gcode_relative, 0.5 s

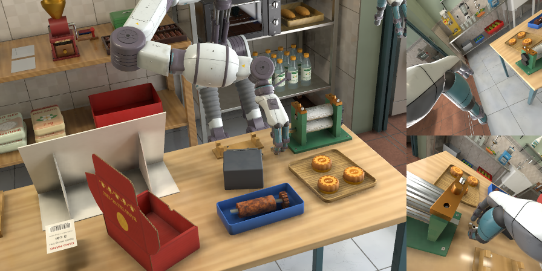R 702 -92 37, 0 -1 -100, 99 -12 0, 26, tips 22 35 153, 29 81 155, 5 82 155. L 546 422 299, 0 0 -100, -100 0 0, 119, tips 21 14 152, 30 -130 154, 6 -130 154. Base. Camera 2026 -712 959, -83 23 -51, 31 95 -9

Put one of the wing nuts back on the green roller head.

T1 G91 G1 X-0.2 Y-0.1 Z-8.7 A0.0 B0.0 C0.0 S9.1
T1 M100 (thumb) -0.3 7.0 0.3
T1 M100 (index) 0.0 -8.8 -0.1
T1 M100 (middle) 0.0 -9.1 -0.1
